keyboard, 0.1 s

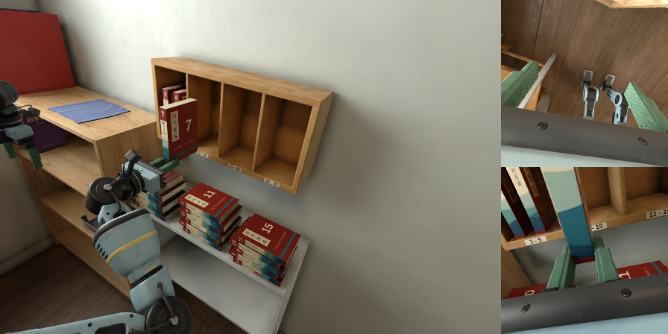R -194 384 618, 49 0 87, 87 0 -49, 24. L -679 463 670, 0 100 0, 93 0 -36, 110. Base. Camera 685, 6 52 85, 99 -12 0

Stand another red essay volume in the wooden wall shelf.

R> d3 w5 x24
